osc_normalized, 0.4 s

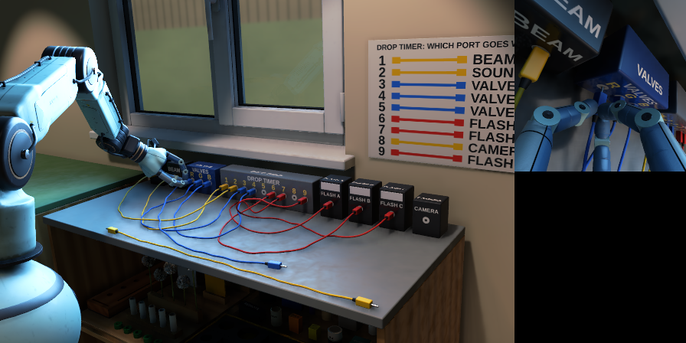R 655 286 52, 68 -36 -64, -13 -92 38, 5, tips 0 -12 146, 4 3 143, -11 9 147. Base. Camera -403 -844 484, 76 60 -27, 61 -79 -6

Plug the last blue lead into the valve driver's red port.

[0.075, 0.002, -0.002, 0.000, 0.000, 0.000, 1.00, 0.000, 0.000, 0.000, 0.000, 0.000, 0.000, 0.000, 0.000, 0.000, 0.000, 0.000, 0.000]
